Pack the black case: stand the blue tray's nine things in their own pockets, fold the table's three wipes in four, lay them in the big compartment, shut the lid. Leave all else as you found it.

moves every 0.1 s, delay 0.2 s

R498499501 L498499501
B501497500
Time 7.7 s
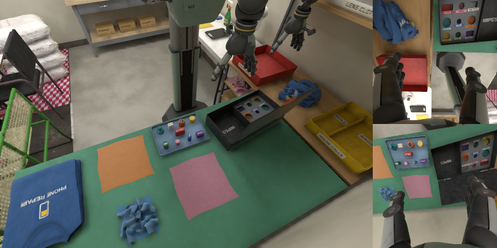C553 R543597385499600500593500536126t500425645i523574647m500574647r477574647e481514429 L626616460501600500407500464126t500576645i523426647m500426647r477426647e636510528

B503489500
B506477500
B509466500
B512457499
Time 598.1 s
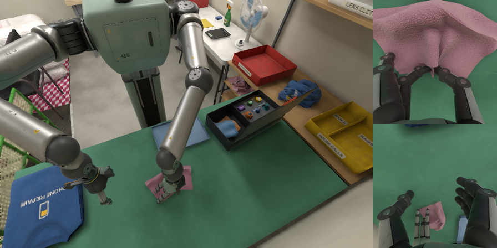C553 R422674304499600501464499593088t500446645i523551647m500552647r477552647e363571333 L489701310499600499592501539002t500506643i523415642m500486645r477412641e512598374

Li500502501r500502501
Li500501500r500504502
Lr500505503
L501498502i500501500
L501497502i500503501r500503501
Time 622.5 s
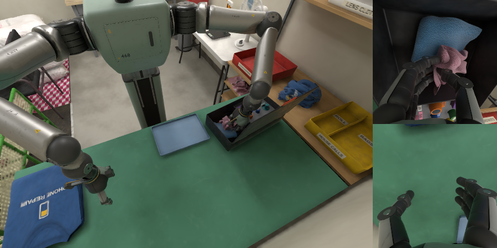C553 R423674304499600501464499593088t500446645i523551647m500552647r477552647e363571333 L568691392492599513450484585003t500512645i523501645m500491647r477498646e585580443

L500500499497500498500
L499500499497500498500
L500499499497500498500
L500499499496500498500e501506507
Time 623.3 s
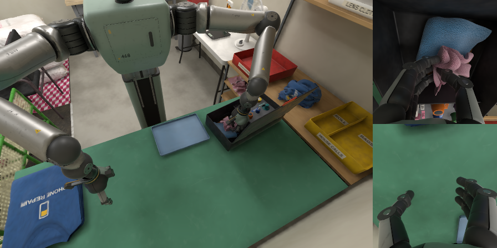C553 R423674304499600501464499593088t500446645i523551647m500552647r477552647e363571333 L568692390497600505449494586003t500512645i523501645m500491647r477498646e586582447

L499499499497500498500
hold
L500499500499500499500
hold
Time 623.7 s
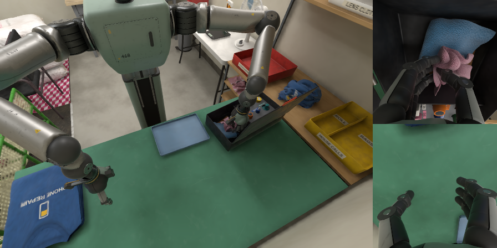C553 R423674304499600501464499593088t500446645i523551647m500552647r477552647e363571333 L568692389499600501449499586003t500511645i523501645m500491647r477498646e586582449

hold
hold
L499499501499500500500t500490496i500500499m500507498r500502499
Lt500499498i500490502m500499499r500493501
L500499500498500499500t500509500i500481502m500490499r500482501
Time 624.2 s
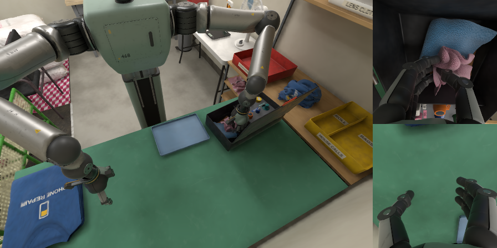C553 R423674304499600501464499593088t500446645i523551647m500552647r477552647e363571333 L569692389500600500449500586003t500511645i523501645m500490647r477498646e586582450

Lt500513500i500484501m500487499r500484500
L500499500498500499500t500514500i500484500m500487499r500484500
L499499500498500499500t500509500i500490500m500493500
L499499500498500499500t500504500
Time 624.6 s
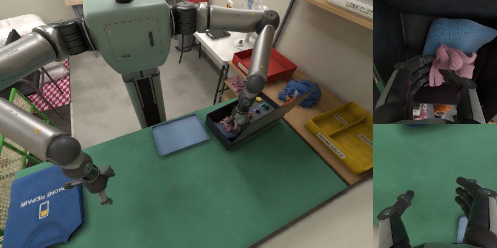C553 R423674304499600501464499593088t500446645i523551647m500552647r477552647e363571333 L569692389501600497449503586023t500521645i523484646m500480646r477482646e586582451

L500499500498500499500
L500499500498500499500
L500499500498500499500
hold
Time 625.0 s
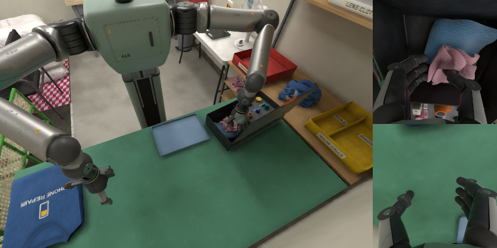C553 R423674304499600501464499593088t500446645i523551647m500552647r477552647e363571333 L569692389503600495449506586030t500525645i523478646m500477646r477477646e587582452

L500498500498500499500
hold
L499499500498500499500
L500499500498500499500
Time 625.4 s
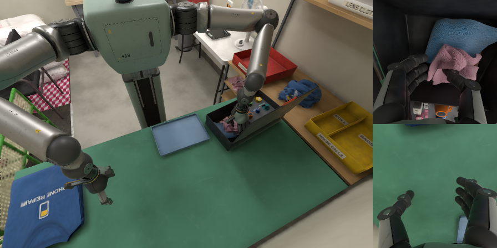C553 R423674304499600501464499593088t500446645i523551647m500552647r477552647e363571333 L569691388504600492449509586030t500525645i523478646m500477646r477477646e587582454

L500499500498500499500
L500499500498500499500
L500499500498500499500
L499498500498500499500
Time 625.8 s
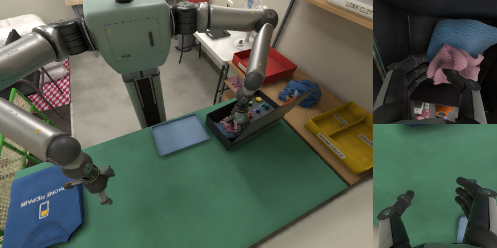C553 R423674304499600501464499593088t500446645i523551647m500552647r477552647e363571333 L570691388506599489450512585030t500525645i523478646m500477646r477477646e587582456

L499498500498500498500
L500499500
L500499500499500499500
L500499500498500499500
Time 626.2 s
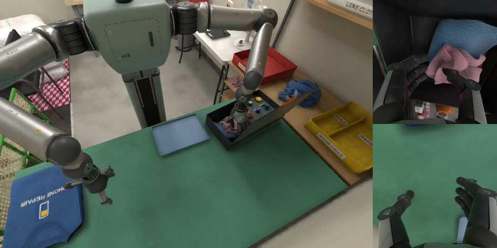C553 R423674304499600501464499593088t500446645i523551647m500552647r477552647e363571333 L570691387507599487450515585030t500525645i523478646m500477646r477477646e587583457

L500499500498500499500
L500499500498500499500
L499498500498500499500
L499498500498500499500
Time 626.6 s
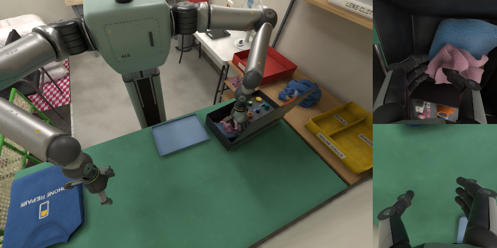C553 R423674304499600501464499593088t500446645i523551647m500552647r477552647e363571333 L570691387509598485450518585030t500525645i523478646m500477646r477477646e587583458

L500499500
L500499500499500499500
hold
L499499500499500500500
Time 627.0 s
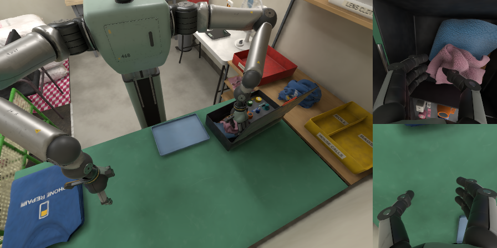C553 R423674304499600501464499593088t500446645i523551647m500552647r477552647e363571333 L570691387510598483450520584030t500525645i523478646m500477646r477477646e587583459

hold
hold
L499494502501500500500t500502500i500497500m500498500r500498500
L499488503t500506500i500494500m500494500r500494500
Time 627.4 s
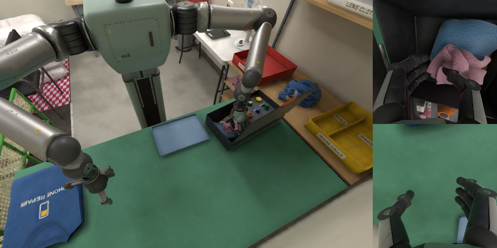C553 R423674304499600501464499593088t500446645i523551647m500552647r477552647e363571333 L570691386510598482450521584030t500525645i523478646m500477646r477477646e587583460

L498482503501500501500t500509500i500491500m500491500r500491500
L496479504502500501500t500510500i500491500m500491500r500491500
L495478505504500501500t500507500
L493480506505500502500
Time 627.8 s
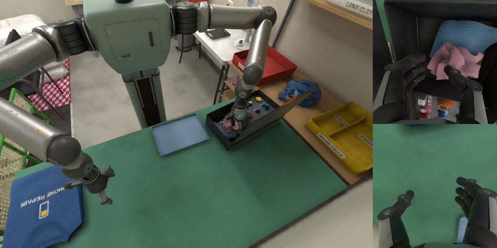C553 R423674304499600501464499593088t500446645i523551647m500552647r477552647e363571333 L570685387509598483450519584042t500530645i523471646m500471646r477471647e587582461

L492480507505500503500
L490481508505500503500
L489481509505500502500
L489481509506500502500
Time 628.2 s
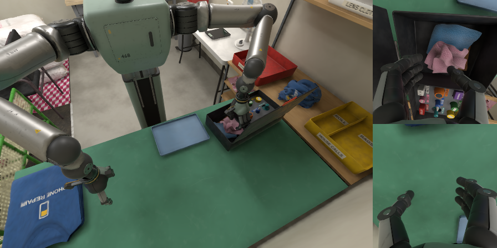C553 R423674304499600501464499593088t500446645i523551647m500552647r477552647e363571333 L566675391505599490449511586051t500535645i523467646m500466646r477466646e587579462

L491483508505500503500
L491485507504500503500
L493489506504500502500
L495492504
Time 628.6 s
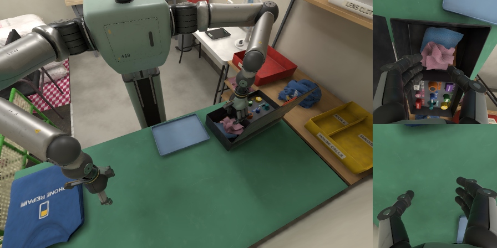C553 R423674304499600501464499593088t500446645i523551647m500552647r477552647e363571333 L563669394502600497449504586051t500535645i523467646m500466646r477466646e587577461

hold
L499498501
hold
hold
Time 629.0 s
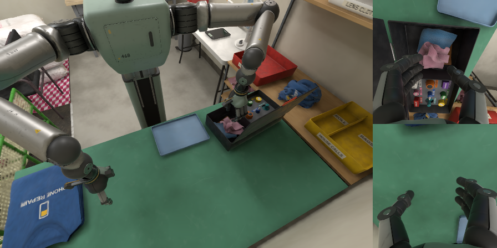C553 R423674304499600501464499593088t500446645i523551647m500552647r477552647e363571333 L561666395500600499449501586051t500535645i523467646m500466646r477466646e587576460

L502503504t500498500i500501500m500501500r500502500
L505507506t500495500i500505500m500505500r500505500
L508511509t500492500i500508500m500508500r500508500
L510514511501500500500t500490500i500510500m500511500r500510500e501502508
L511515511t500496500i500501500m500501500r500502500e501501508
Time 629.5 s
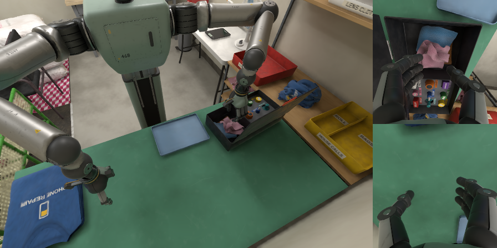C553 R423674304499600501464499593088t500446645i523551647m500552647r477552647e363571333 L563669397500600500449500586045t500532645i523470646m500470646r477470647e587578462

L511515511500500500500t500499500i500500501m500501500r500501500
L510515511t500498500i500502500m500502500r500502500
L510515511i500501500m500501500r500501500
L509516509t500494498i500503499m500503499r500503499
